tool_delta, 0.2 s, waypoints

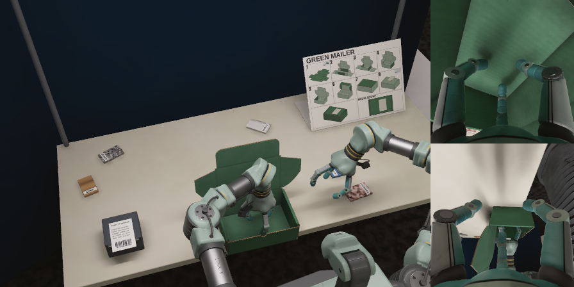R 314 1290 1087, -46 88 -6, -24 -19 -95, 81, tips 0 -48 147, 42 24 147, -42 25 146. L 93 1378 1013, 1 100 0, -96 1 28, 57, tips 0 36 147, 32 -18 147, -31 -18 147. Base. Camera 1409, -3 70 71, 100 4 0

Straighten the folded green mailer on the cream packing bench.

R483472503500500500499t500500500i500500500m500500500 L500500501500500500509t500508500i507496500m493496500
